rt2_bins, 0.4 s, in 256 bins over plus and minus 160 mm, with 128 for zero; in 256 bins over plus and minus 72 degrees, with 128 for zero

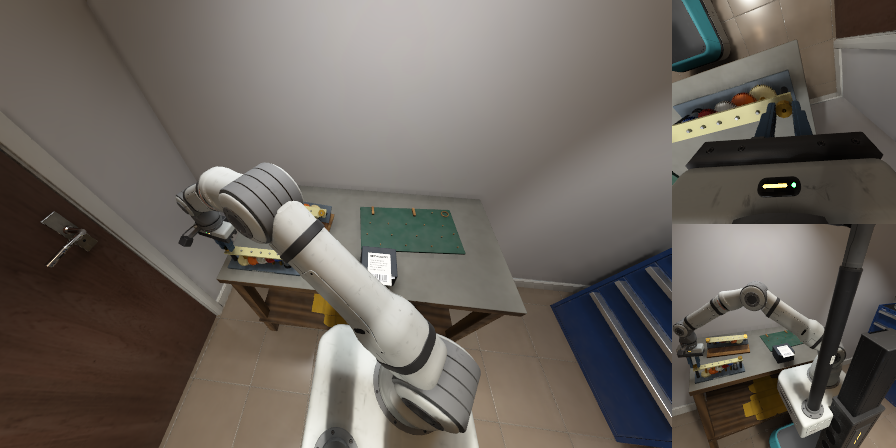R 374 588 101, 0 0 -100, 18 98 0, 22. Base. Head 8 51. Camera -1 160 746, 63 8 -77, 13 -99 0

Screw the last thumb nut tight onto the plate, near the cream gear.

0 129 128 125 128 128 91 254 128 128 128 128 128
